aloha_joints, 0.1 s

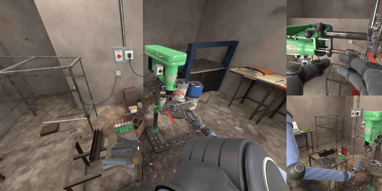R joints -42 37 35 80 17 38 -122, 400 -981 352, 95 -25 20, 19 -5 -98, 15, tips 0 -20 175, 15 17 177, -15 17 177. Torso joints 826. Base. Head -45 32. Camera 113 -74 1084, 60 -60 -53, -71 -71 0
[-0.740, 0.649, 0.607, 1.401, 0.291, 0.662, -2.131, 0.10, 0.000, -0.020, 0.175, 0.015, 0.017, 0.177, -0.015, 0.017, 0.177, 0.826, 0.000, 0.000, 0.000, -0.786, 0.558]

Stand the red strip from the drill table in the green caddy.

[-0.693, 0.634, 0.535, 1.352, 0.299, 0.705, -2.169, 0.14, 0.000, -0.022, 0.176, 0.015, 0.022, 0.178, -0.015, 0.022, 0.178, 0.826, 0.000, 0.000, 0.000, -0.784, 0.557]
